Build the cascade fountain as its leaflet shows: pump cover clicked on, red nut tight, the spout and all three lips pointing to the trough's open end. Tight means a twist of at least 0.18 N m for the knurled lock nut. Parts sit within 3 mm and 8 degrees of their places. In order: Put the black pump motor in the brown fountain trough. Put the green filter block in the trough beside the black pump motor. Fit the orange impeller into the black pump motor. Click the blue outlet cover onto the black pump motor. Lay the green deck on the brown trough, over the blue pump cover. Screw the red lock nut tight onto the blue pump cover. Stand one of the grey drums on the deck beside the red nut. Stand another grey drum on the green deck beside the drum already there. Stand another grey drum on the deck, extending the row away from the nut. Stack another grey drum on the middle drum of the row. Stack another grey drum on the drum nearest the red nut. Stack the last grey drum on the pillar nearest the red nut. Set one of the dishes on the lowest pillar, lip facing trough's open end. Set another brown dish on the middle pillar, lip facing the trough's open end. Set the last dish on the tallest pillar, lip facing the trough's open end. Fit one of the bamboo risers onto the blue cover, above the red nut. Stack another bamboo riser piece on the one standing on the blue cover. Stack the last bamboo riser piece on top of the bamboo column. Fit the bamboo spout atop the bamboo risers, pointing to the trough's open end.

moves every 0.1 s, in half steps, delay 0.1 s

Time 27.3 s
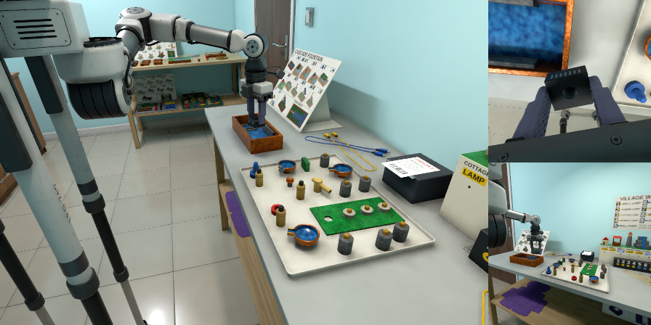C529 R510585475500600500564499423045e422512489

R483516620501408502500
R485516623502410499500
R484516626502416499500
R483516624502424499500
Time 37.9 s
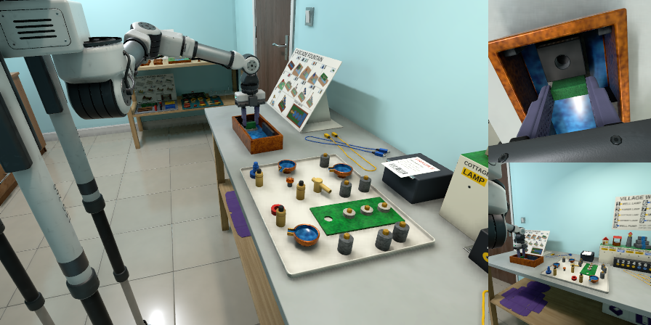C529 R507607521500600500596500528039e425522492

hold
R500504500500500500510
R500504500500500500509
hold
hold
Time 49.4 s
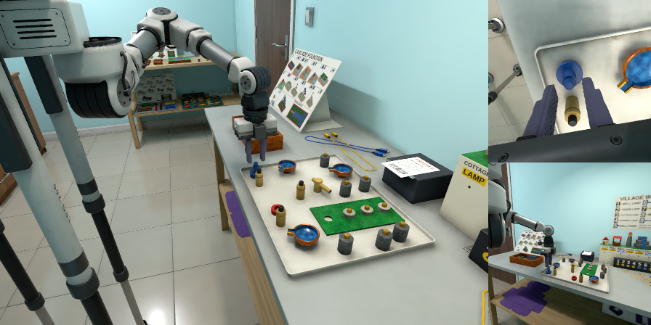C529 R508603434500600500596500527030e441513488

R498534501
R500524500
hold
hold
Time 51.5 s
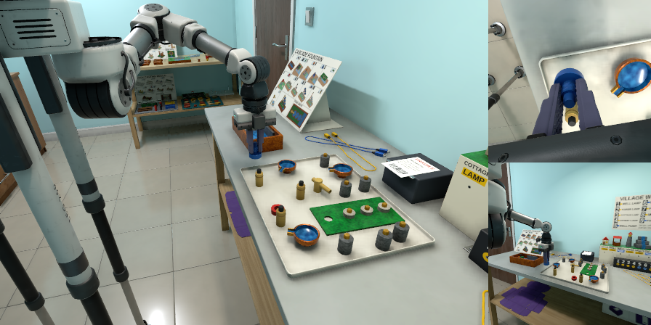C529 R508593444500600500596500527016e429514490

R493494635500500500500
R491498636
R491498636
R493498635
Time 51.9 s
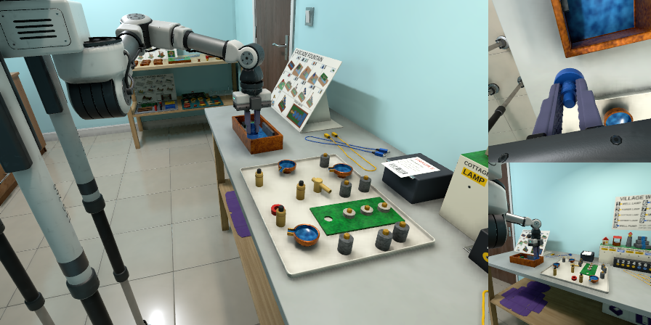C529 R507592472500600499596500527016e418517490

R493496635
R493496635
R493498635
R492500633
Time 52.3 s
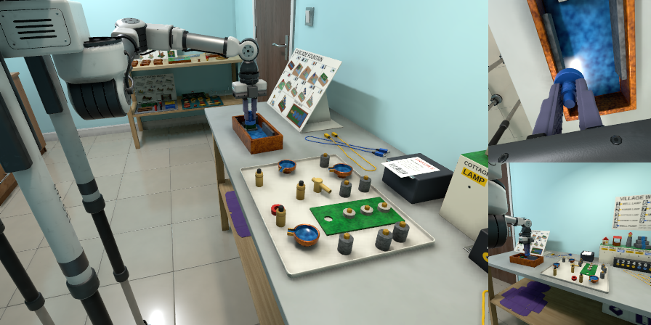C529 R506591498500600499596500527016e416519491

R494506623
R496516605
R497530571
R499536538
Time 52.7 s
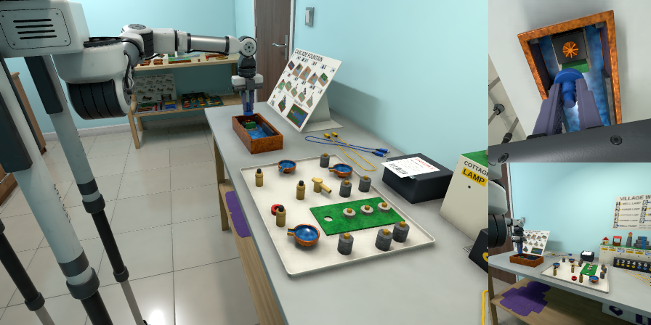C529 R504593525500600499596500528016e421525492

R501526515
hold
hold
hold
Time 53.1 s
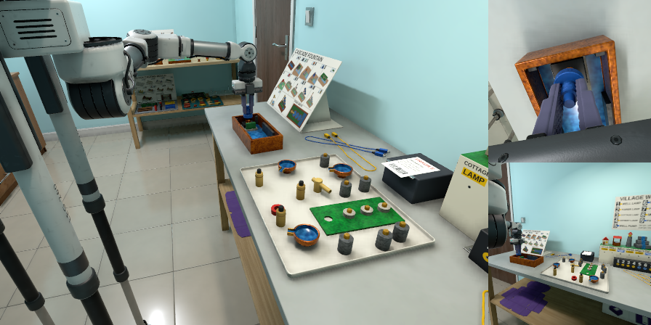C529 R505597528500600500596500527016e422527493

R501510502
R501520502
R500522500
R500516500
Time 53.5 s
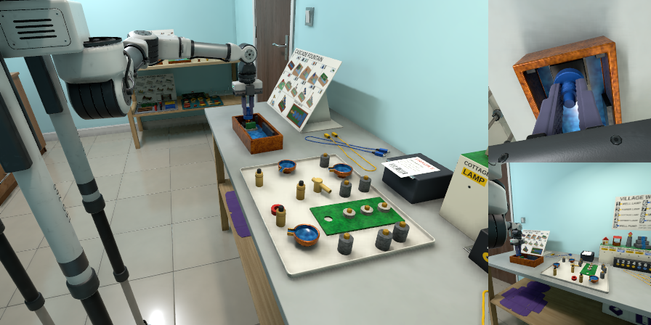C529 R505600529500600500596500527016e422528493

R500512500
R500512500
R500512500
R500512500
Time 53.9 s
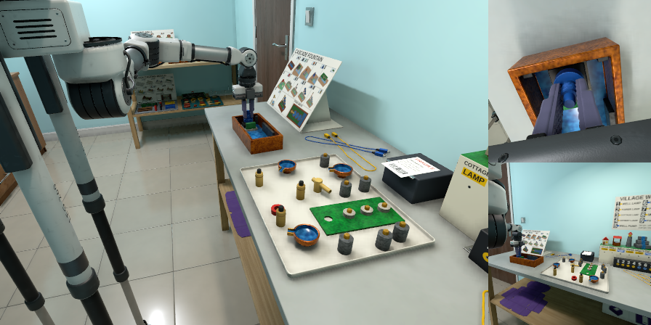C529 R505602529500600500596500527016e422529493

R500512500e498512501
R500516500e498514501
R500520500e498514501
R500524500
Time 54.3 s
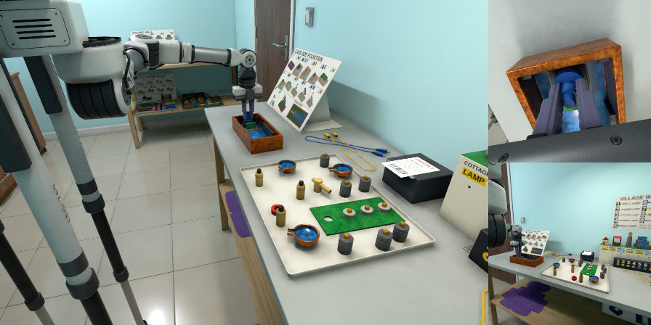C529 R505603529500600500596500528016e422531493

R500526500
R500526500
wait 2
R500516500
R500506500500500500510
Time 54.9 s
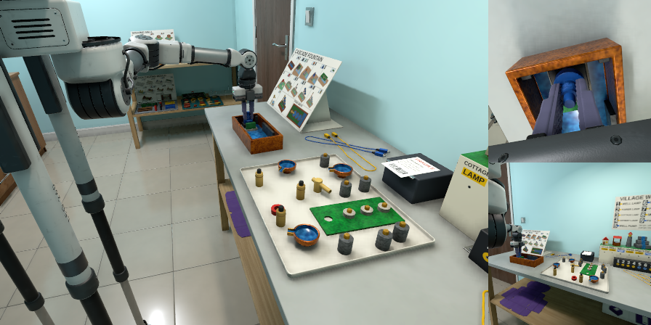C529 R505603529500600500596500528016e422531493

R500504500500500500509
hold
hold
R500502500
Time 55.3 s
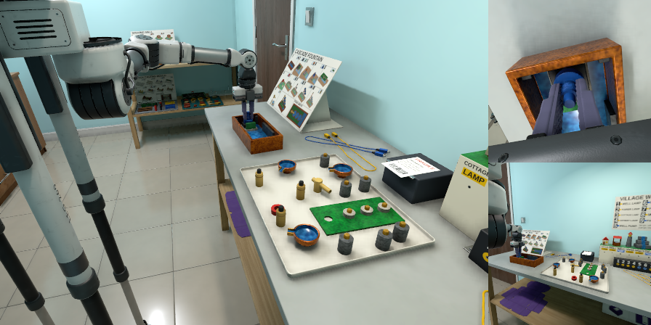C529 R505603529500600500596500528022e422531493

hold
R500492500
R501464497500502500500
R505434488500508500515
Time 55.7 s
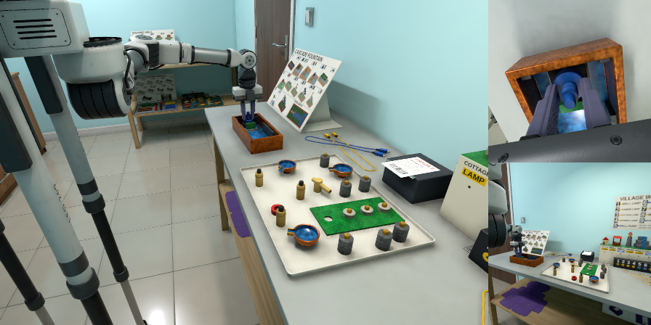C529 R505603529500600500596500528025e422531493

R518424455500532500500
R534434419498558501500
R543460397498578501500
R547486388498590501500
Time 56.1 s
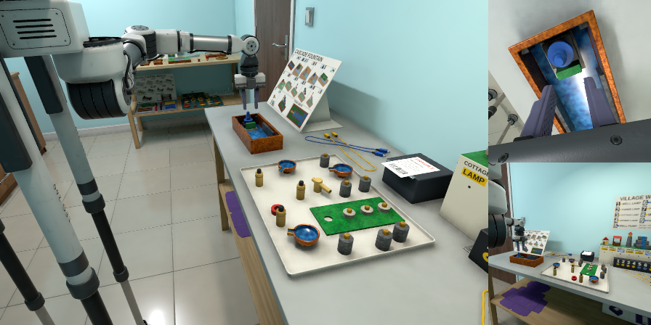C529 R509588517500600500600500498040e422522492

R546500389500594500500
R544504394500594500500
R541504402498594501500
R537504408498596501500
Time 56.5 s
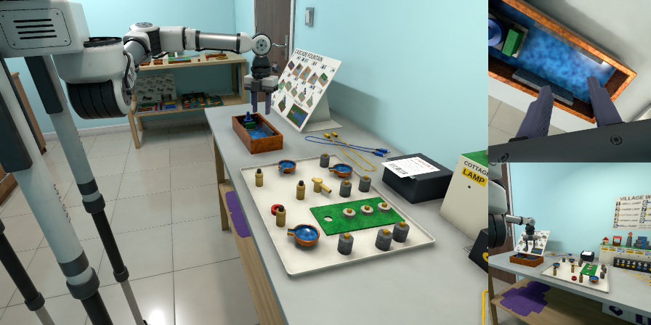C529 R518588493500600501576501434040e429522492

R536504411497596499500
R537504413497594499500
R536504415500594500500
R535504416500594500500
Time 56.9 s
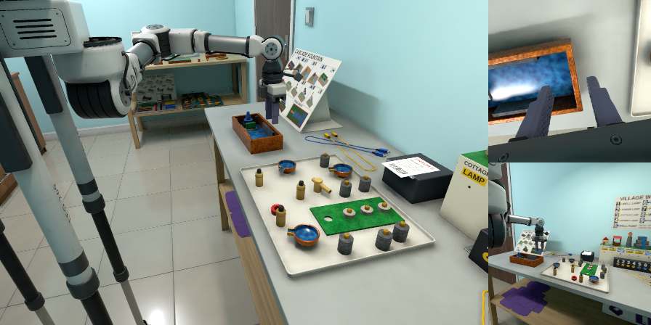C529 R526588474500600500515500401040e438524491

R534504419500594500500
R534504419498596501500
R534504419498596501500
R533504417498594501500
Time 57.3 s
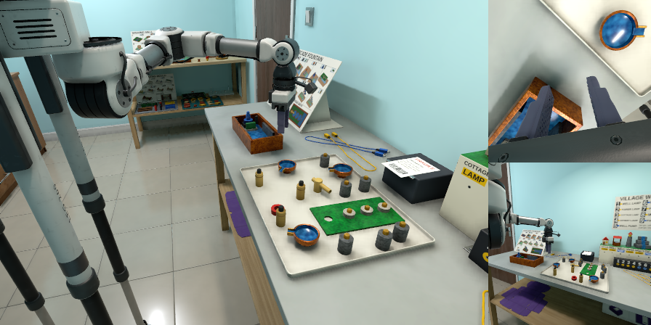C529 R533589456500600500447500415040e449526489

R533502417499594498500e558516483
R535502416499596498500e561518479
R535504416500596500500
R536504415500594500500
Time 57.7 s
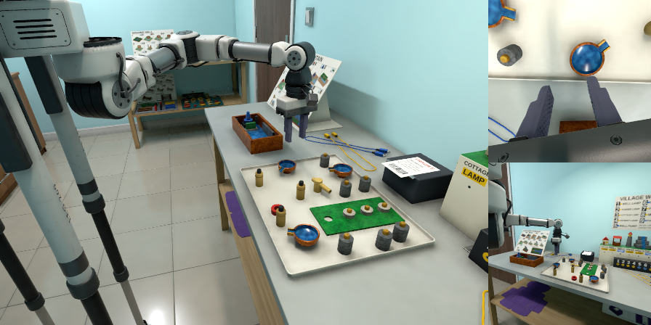C529 R539590441500600500408501461040e459529486

R537504413498594501500
R538504410498596501500
R538504405500596500500
R540504400500594500500
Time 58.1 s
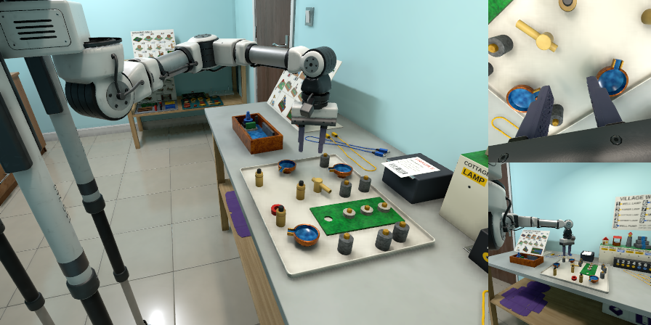C529 R546590422500600500405500530040e474531478

R544506394500594500500
R546508389499592498500
R545516391499582498500
R540524405500568500500
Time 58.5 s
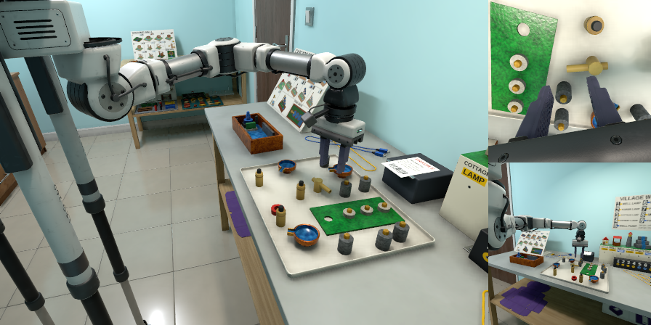C529 R556592396500600500452500588040e494533459

R530532430500546500500
R519536457499526498500
R508524480499512498500
hold
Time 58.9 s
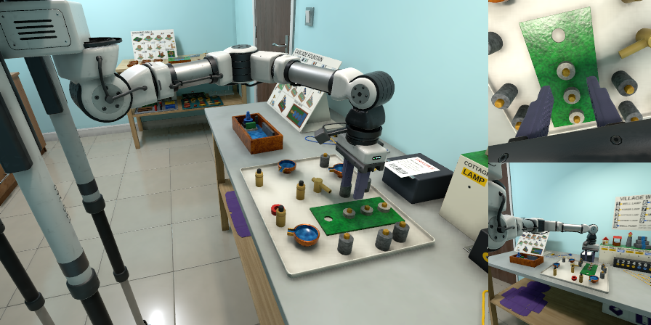C529 R561598383500600500480500598040e500536451

hold
hold
R498520501
R498542501
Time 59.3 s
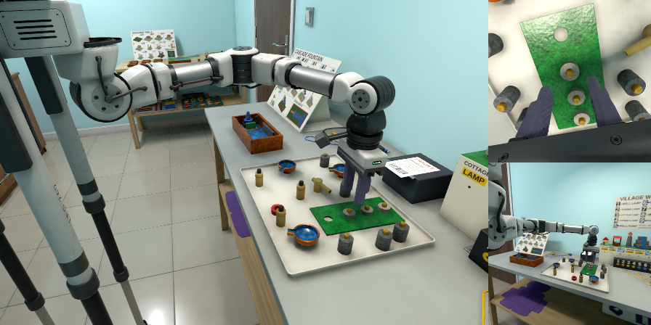C529 R561600383500600500482500598040e501537451

R498554501
R500552500
R500542500
R500528500
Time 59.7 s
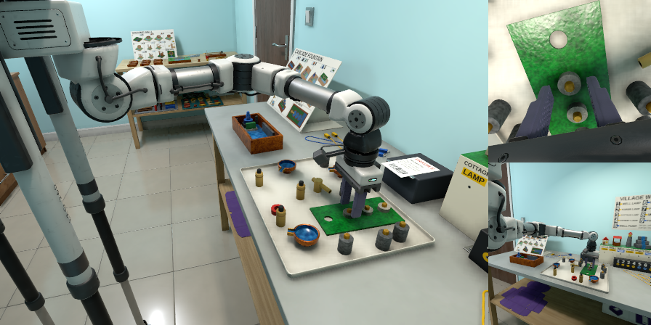C529 R561610383500600500481500598040e501542451

R500514500
hold
hold
R500500500500500500475
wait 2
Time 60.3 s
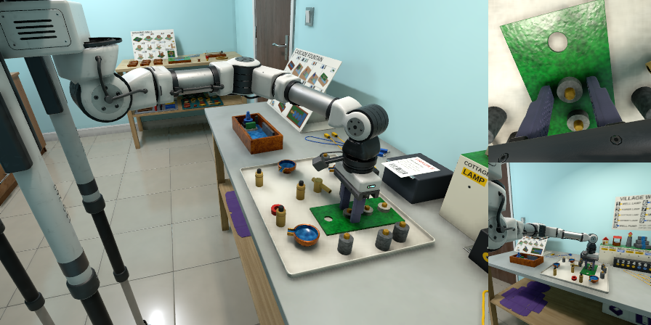C529 R561613383500600500481500598040e501543450

hold
hold
hold
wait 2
R500462500
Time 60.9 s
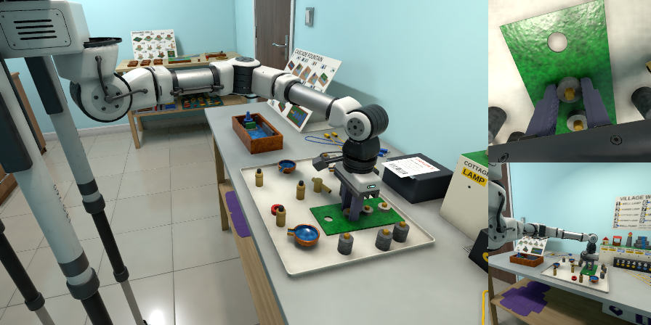C529 R561613383500600500481500598027e501544450

R499422503500498500500
R495390513500494500500
R486386531500482500500e478450528
R471418568500454500500
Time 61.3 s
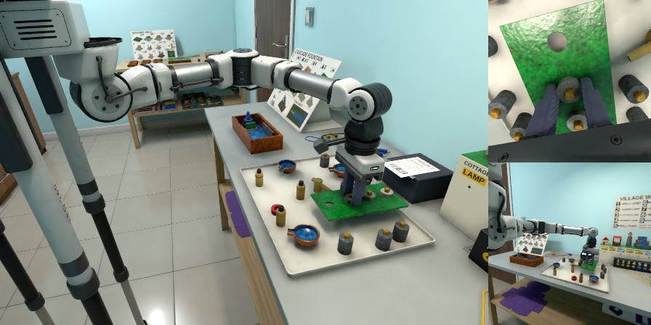C529 R560596385500600500478500598027e498534454

R458460601500424500500
R454488614500406500500
R455498609500402500500
R457502599500400500500
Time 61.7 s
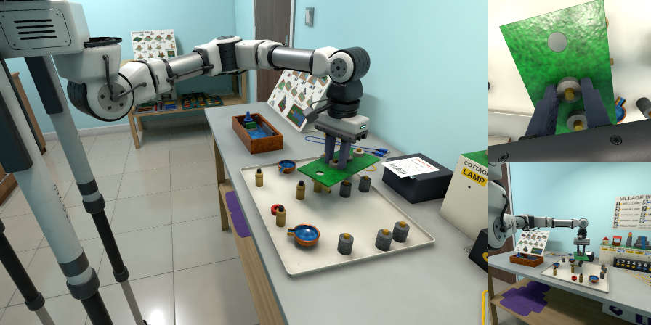C529 R553588402501600500436500577027e488531466

R459500594500400500500
R463500587500400500500
R465500584500400500500
R466500581501400502500
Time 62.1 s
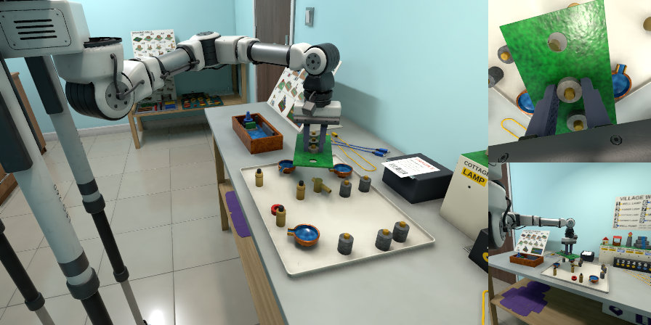C529 R544588425501600500400501504027e469528480

R465500579501400502500
R466500577500400500500e440496527
R468498576502400499500
R469498578502402499500
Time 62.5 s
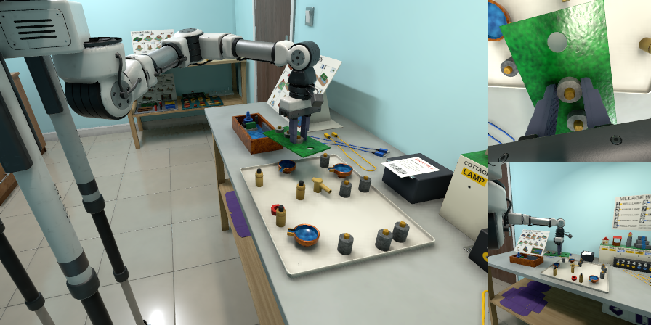C529 R538588440500600500418500443027e459527485

R468500576500402500500
R468500576500400500500
R466500577501400502500
R467498578501402502500
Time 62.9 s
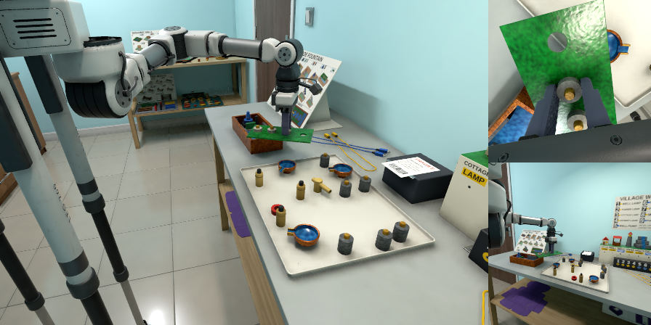C529 R532589456501600500477500403027e447525489

R467498578501402502500
R465500579503400501500
R465500582502400499500e453498505
R463498587500400500500e451498504
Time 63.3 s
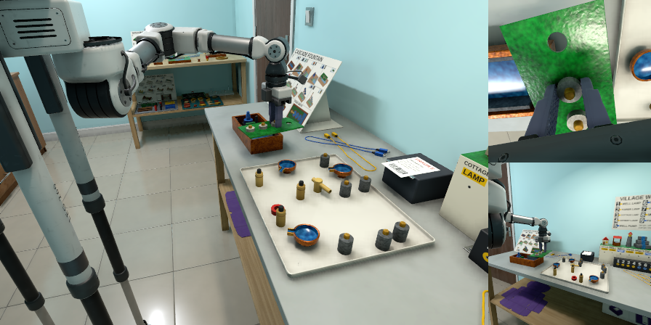C529 R524589475500600501557500418027e433522491

R461498593500400500500
R459498598501400502500
R456500602501404502500
R457502603500412500500
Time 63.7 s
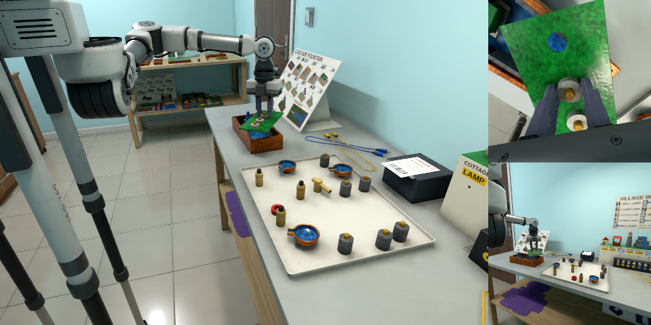C529 R516589496500600500597500477027e425521492

R459506598502426499500
R468512576502450499500
R477516549500474500500
R489512523500490500500
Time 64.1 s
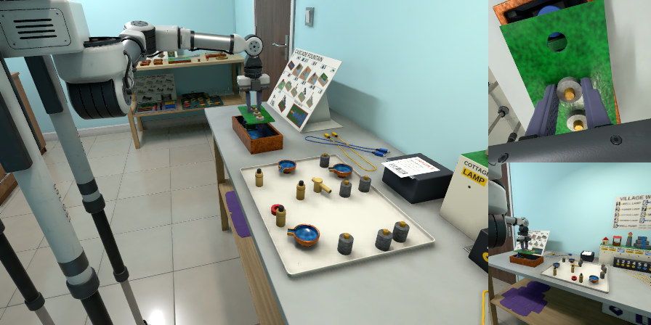C529 R509591514500600500597500524027e421522492

hold
hold
hold
R500514500500500500500
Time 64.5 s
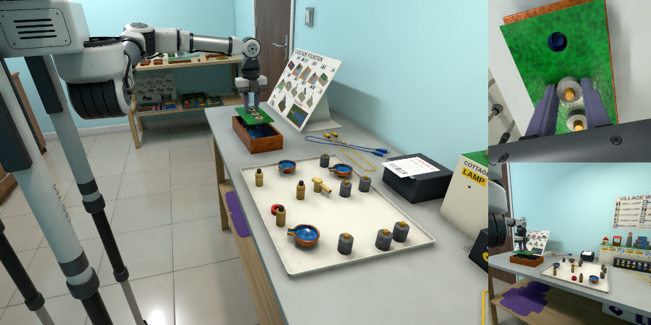C529 R508592516500600500596500527027e421522492

R500526500
R502528499
R500520500
R500516500
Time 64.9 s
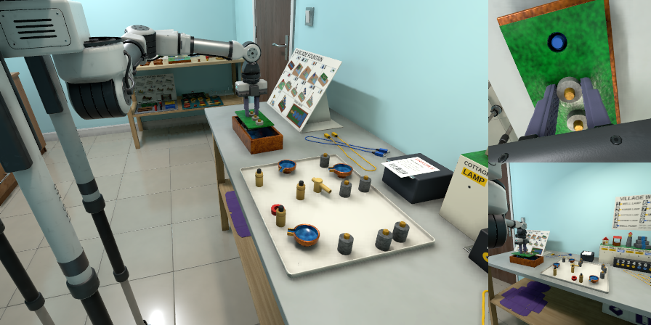C529 R508596516500600500596500527027e421524492

R500514500
R500514500
R500516500
R500516500
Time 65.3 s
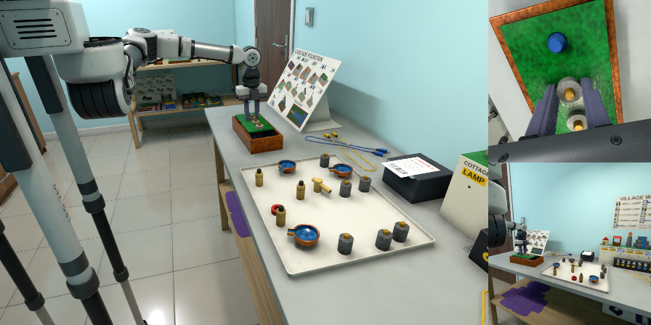C529 R508600516500600500596500527027e421526493

R500514500
R500508500
hold
hold
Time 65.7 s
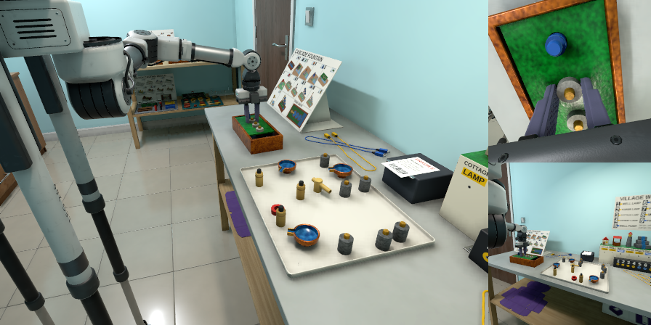C529 R508602516501600500596499527027e421527493

R500500500500500500500
hold
hold
hold
R500498500
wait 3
R500500500500500500510
R500500500500500500509
hold
hold
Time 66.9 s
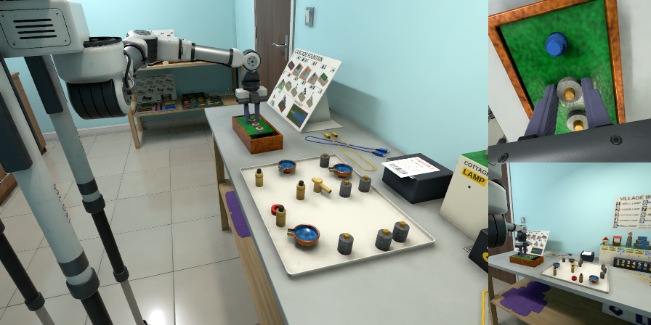C529 R508602516501600500596499527037e421527493

R501494497
R500470487
R502450468498502501500
R506452430499508503500
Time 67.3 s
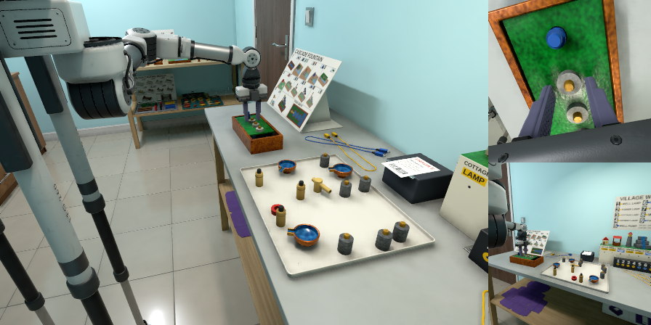C529 R508597513501600500596499526036e420524492

R511468396500512500509
R513486378500516500500
R513498373498518501500
R515504372498520501500
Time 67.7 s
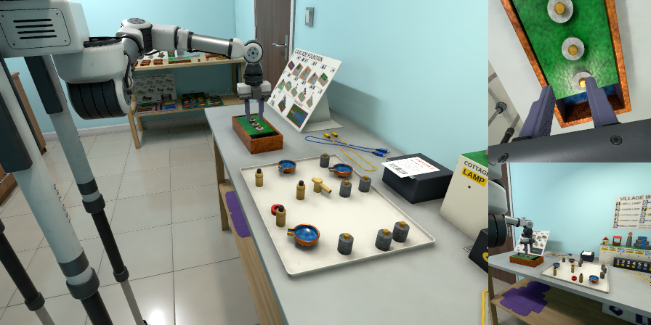C529 R511593489500600500599500515036e421518491

R513506373498522501500
R513504373500524500500e538498499
R513504373500524500500
R514504375498526501500
